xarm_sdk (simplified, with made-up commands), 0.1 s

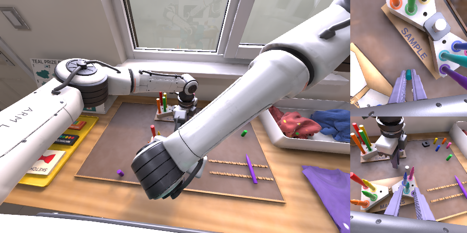R 355 -16 148, 57 -21 -80, -35 -94 -1, 29. L 530 -3 36, 0 0 -100, 86 -51 0, 15. Base. Camera 149 8 528, 68 6 -73, 9 -100 0
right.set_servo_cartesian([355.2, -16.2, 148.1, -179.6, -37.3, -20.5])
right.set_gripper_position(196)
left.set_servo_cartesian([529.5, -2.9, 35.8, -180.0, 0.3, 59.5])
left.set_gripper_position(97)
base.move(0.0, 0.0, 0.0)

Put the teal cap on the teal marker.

right.set_servo_cartesian([349.4, -42.8, 178.5, -179.8, -34.6, -19.7])
left.set_servo_cartesian([529.7, -3.9, 47.3, -179.9, 0.3, 59.5])
left.set_gripper_position(45)
base.move(-0.1, 0.0, 0.0)
